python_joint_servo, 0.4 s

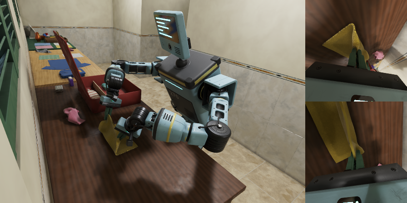R joints 123 27 -90 97 76 -75 -18, 585 -62 91, 34 17 -92, 94 -2 34, 3. L joints 112 45 -79 95 100 -62 97, 583 131 92, 17 -58 -80, 72 -48 50, 4. Torso joints 355. Base. Camera 857 801 654, -50 -74 -45, -85 53 6
right.servo_j([2.145, 0.473, -1.571, 1.701, 1.331, -1.301, -0.321])
right.gripper.move(0.003)
left.servo_j([1.950, 0.782, -1.374, 1.666, 1.750, -1.079, 1.691])
left.gripper.move(0.004)
torso.move(0.355)
base.move(0.000, 0.000, 0.000)

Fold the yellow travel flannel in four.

right.servo_j([2.133, 0.521, -1.627, 1.871, 1.185, -1.261, -0.163])
right.gripper.move(0.001)
left.servo_j([1.908, 0.858, -1.401, 1.828, 1.631, -0.980, 1.562])
left.gripper.move(0.003)
torso.move(0.357)
